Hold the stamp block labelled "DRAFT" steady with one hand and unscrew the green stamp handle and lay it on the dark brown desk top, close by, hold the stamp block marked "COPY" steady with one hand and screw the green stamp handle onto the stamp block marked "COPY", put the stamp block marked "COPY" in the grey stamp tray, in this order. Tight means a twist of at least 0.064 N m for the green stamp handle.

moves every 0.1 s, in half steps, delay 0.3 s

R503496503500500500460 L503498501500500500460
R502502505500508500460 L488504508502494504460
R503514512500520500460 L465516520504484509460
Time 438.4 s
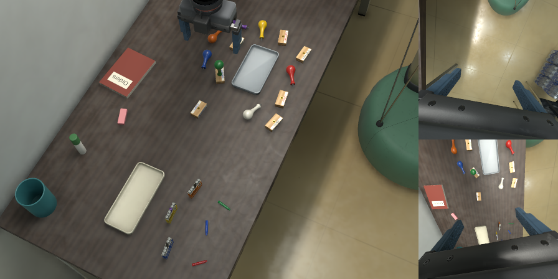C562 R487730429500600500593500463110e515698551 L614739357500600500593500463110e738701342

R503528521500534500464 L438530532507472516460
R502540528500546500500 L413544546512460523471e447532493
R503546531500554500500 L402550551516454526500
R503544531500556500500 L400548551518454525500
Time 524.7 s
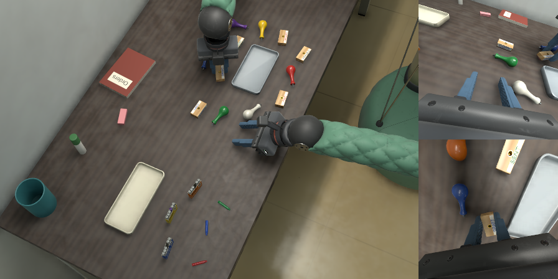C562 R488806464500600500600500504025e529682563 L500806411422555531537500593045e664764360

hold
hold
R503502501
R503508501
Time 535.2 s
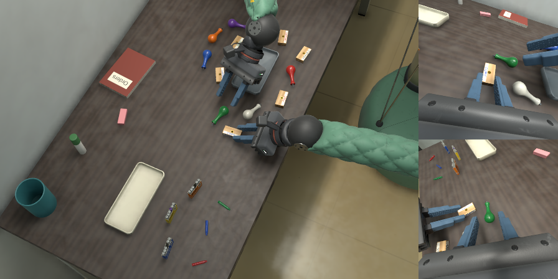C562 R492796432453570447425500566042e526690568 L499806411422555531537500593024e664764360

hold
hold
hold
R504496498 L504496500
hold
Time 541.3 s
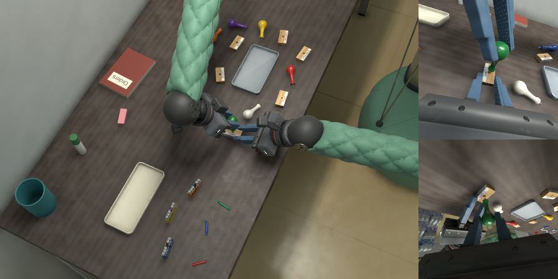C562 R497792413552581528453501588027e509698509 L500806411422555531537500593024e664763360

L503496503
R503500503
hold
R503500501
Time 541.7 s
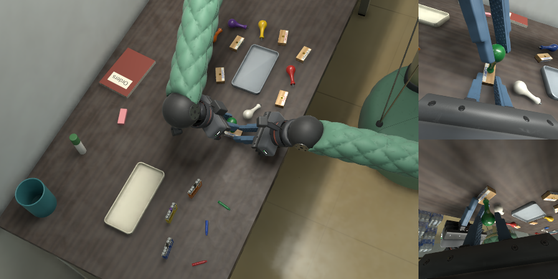C562 R497793412552581528453501588027e508698508 L500806411422555531537500593024e664763360

hold
hold
R503498501495500509500
R501498502489500520500
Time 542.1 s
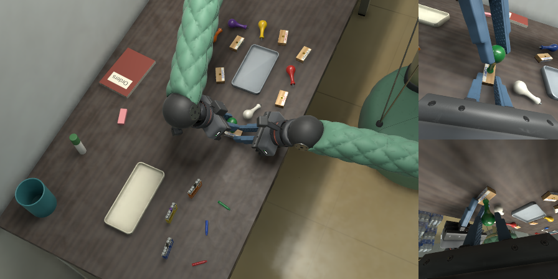C562 R497793412552581528452501588027e508698508 L500806411422555531537500593024e664763360

R501498502483500530500
R501498502479500536500e509480529
R501496502479500540500
R502496499479500540500
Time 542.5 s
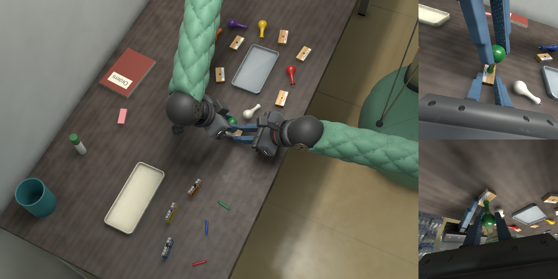C562 R497794412547585525452500588027e509697511 L500806411422555531537500593024e664763360

R500496500480500538500
R500496500482500534500
R502496499486500526500
R503496501490500518500
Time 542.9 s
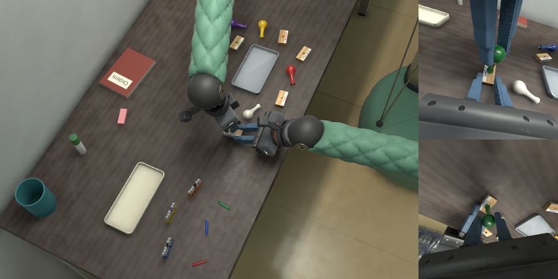C562 R497794412521597511452500588027e512692521 L500806411422554531537500593024e664764360

R503496501495500509500
R503496501
hold
hold
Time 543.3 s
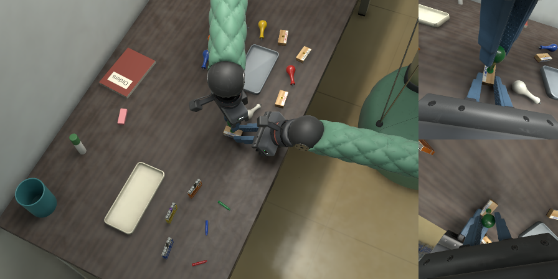C562 R496794412501600501452500588027e514688527 L500806411422554531537500593024e664764360

hold
hold
R503496503
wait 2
R503496503500546500507e508480470
R503496503500594500500
R505494502500612500500e525448449
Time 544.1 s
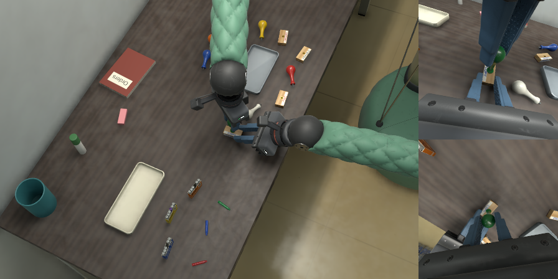C562 R496794412500600500452500588027e515687528 L500806411422555531537500593024e664763360

R504496500500614500500
R503496501500614500500e531448438
R503496503500616500500e536448433
R503496503502612499500e537450431 L501496502498500501500
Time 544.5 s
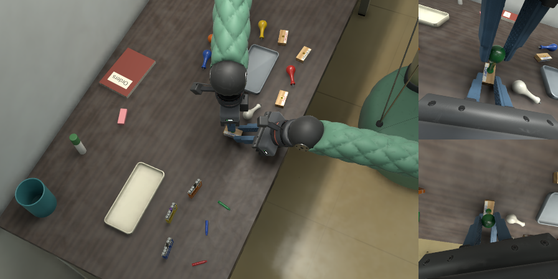C562 R496794412500600499505501600027e519679523 L500806411422554532537500593024e664764360

R503496501502614499500e539454425
R503496501502616499500e542456422 L501496502
R503496501500612500500e543462421
R503496501500604500500e542468422 Le491508509
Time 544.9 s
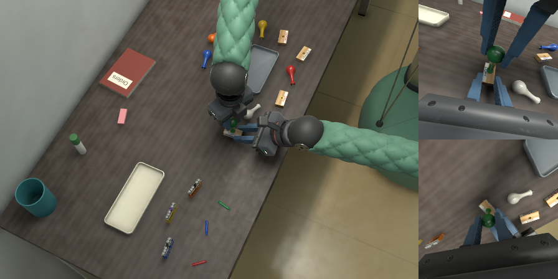C562 R496794412500600500584500554027e528665513 L500806411422555531537500593024e664764360

R503496501500596500500e526484440
R501496502501594502500e502502466
R502496504501596502500e496508476
R501496502500594500500e492510482
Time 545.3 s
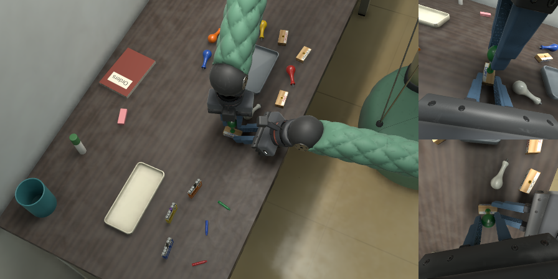C562 R497794412500600500597500477027e540654498 L500806411422554531537500593024e664763360

R503496501500594500500e487514486
R503496501500594500500e483516492
R503496501501596502500e483516492
R501496502501596502500e487514486
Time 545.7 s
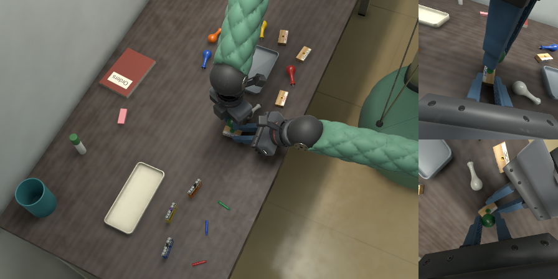C562 R497794412500600500559500420027e543652495 L499806411422555531537500593024e664763360

R501496502500594500500e489514485
R503496501500594500500e486516489
R503496503500596500500e483518492
R503496503500596500500e488512483
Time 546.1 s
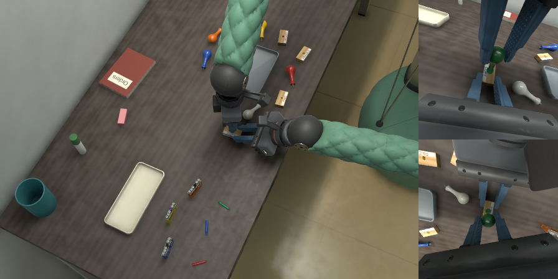C562 R497794412500600500493500400027e542652495 L499806411422555531537500593024e664763360

R502496504500596500500e491512480
R503496503501596502500e486514484
R503498503503594501500e487516486
R503496503502584499500
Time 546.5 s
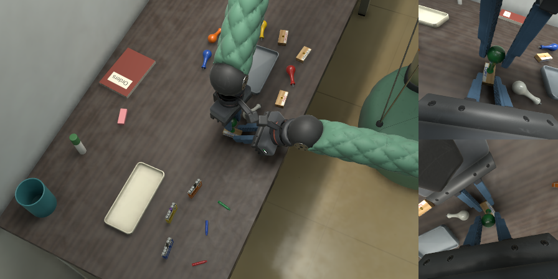C562 R497794412500600499430500429027e542652495 L500806411422555531538500593024e664763360

R503496503500548500500
R503496503500516500500
hold
hold
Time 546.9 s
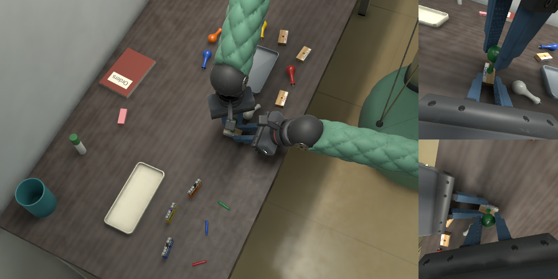C562 R497794412500600500401500484027e544651494 L500806411422555531538501593024e664763360

R503496503500500500510
R503496503500500500507
hold
hold
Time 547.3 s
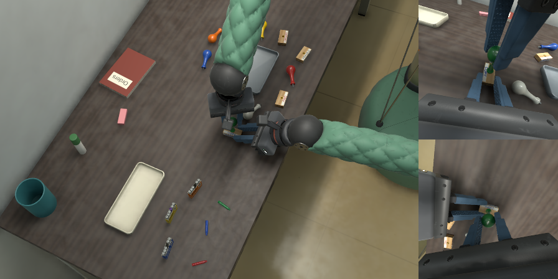C562 R497794412500600500401500487027e544651493 L500806411422555531538501593024e664763360

R503496501500484500500
R503496501500444500500
R503496501500406500500e435552547
R501496502500388500500
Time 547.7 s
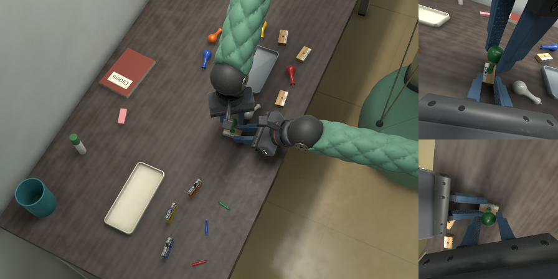C562 R497794413500600500401500486034e545650493 L500806411422555531537500593024e664763360

R503496501500388500500e432568553
R503496501500390500500
R504496498500388500500e441572544
R502496499500390500500
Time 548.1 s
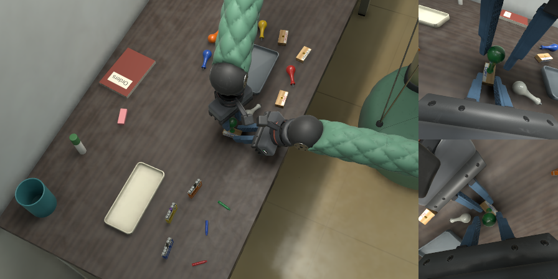C562 R497794413500600500425500433034e535658504 L499806411422555531537500593024e664762360

R503496501500388500500e449572534
R503496503500386500500
R503496503500388500500e457570526
R503496501498390501500
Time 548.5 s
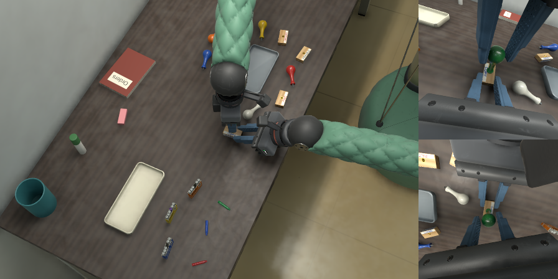C562 R497794412500600500498500400034e524671517 L500806411422555531537500593024e664763360

R503496501498390501500e465564516
R503496501501388502500
R503496501501386502500
R503496501500388500500e474556505
